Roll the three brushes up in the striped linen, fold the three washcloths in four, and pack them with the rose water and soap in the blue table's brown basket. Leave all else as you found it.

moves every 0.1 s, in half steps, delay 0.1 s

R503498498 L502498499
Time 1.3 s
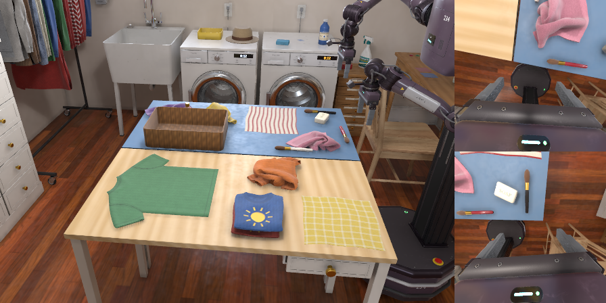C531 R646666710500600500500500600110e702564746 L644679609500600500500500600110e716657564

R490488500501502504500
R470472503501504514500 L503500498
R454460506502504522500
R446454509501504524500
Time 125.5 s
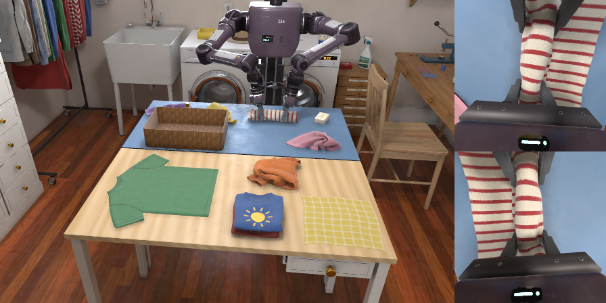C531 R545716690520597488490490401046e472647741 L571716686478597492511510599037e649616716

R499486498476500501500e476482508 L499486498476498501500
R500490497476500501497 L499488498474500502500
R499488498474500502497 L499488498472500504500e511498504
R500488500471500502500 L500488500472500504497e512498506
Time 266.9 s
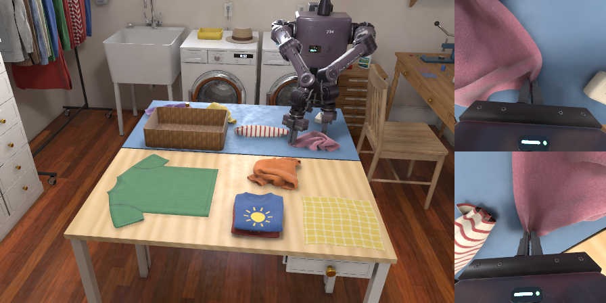C531 R573719625491599490571500430004e577633708 L615720647500600499519501598004e664625700

hold
hold
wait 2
R500486513500506500500 L508486507503500500500
R502466519501510502500 L511466507503498500500
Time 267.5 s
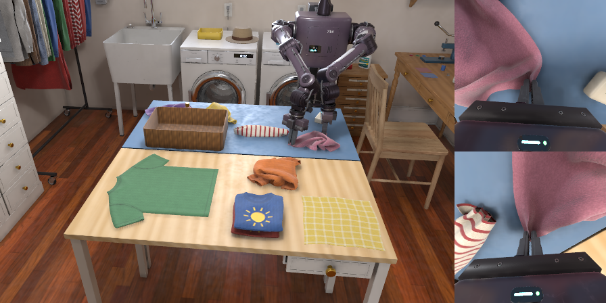C531 R573719625490599490571500430004e577633708 L615720647500600499519501598004e664625700

R502452522501514502500 L514452505502496499500
R505446526500518500500 L515446506500496500500
R505446529502520499500 L518446507500494500500
R505446529502524499500 L519446505500492500500
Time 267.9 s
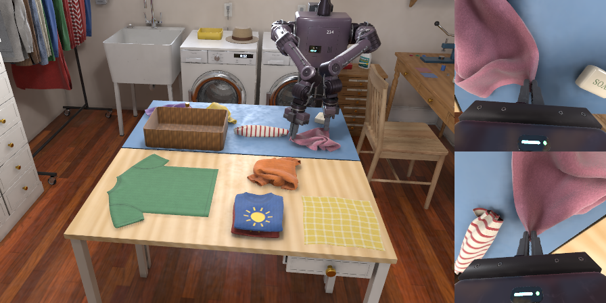C531 R574711627489599491564500423004e572624708 L617711647500600501517500599004e668620699

R506446531502526499500 L519446505500492500500e512468503
R506444531502528499500 L522446506500494500500e512460506
R507444535502528499500 L523444507e513460507
R508442537500526497500 L523442507e510460510
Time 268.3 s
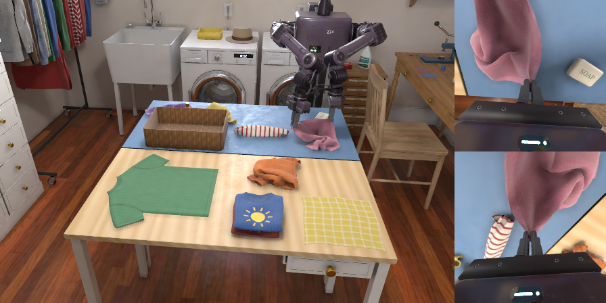C531 R575699632489599494548500412004e567616709 L621699648500600500512500599004e673611700

R509442538502524496500e490456513 L523442510e511458511
R509442538502526496500e497450515 L523440510e510462513
R511442540502526496500e496450518 L526442510e511464514
R512442541502524496500e495452519 L526444510e508460517
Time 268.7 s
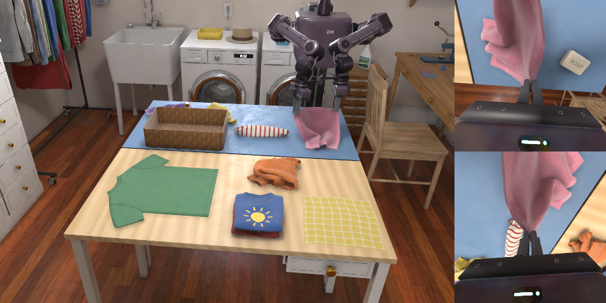C531 R577688639490599496532500405004e562605713 L626688649500600500512500599004e678601702

R512444541502522496500e494452522 L524444512e508462517
R509448541502522496500e494456525 L522446516e509470515
R509452541501520494500e491462525 L521452514e508470517
R510454543501520494500e490464526 L519456515e505468519
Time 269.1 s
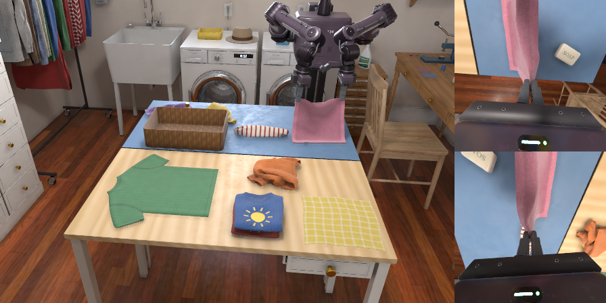C531 R580675647493600499515500401004e558593719 L631676650500600500512500599004e683592706

R510458543502518496500e488468524 L517458519e506472518
R510460543502516496500e487472523 L517460522500498500500e511478514
R510464543501514494500e487474525 L517464525e513480513
R509466541499512496500e484478525 L515468526e509478518
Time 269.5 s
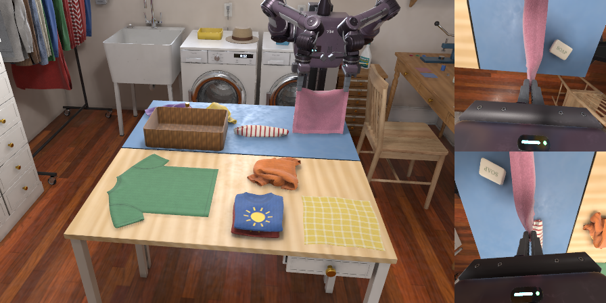C531 R582666656496600500501500400004e554585726 L635666654500600500512500599004e686585711

R507468542500512497500e484478525 L514468527e509474521
R508472539500512497500e490478526 L512472526e509478518
R505484526e497486515 L509484518
R503494510 L505494506
